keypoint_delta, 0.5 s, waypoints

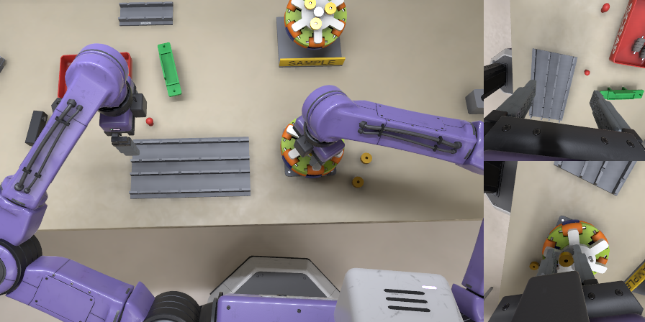R 147 864 278, 0 100 0, -56 0 83, 32. L -216 786 306, 0 100 0, -3 0 100, 94. Base. Camera 963, 0 96 29, 100 0 0

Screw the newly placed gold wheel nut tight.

R510500496527499553474500447 L500500500 B500500500
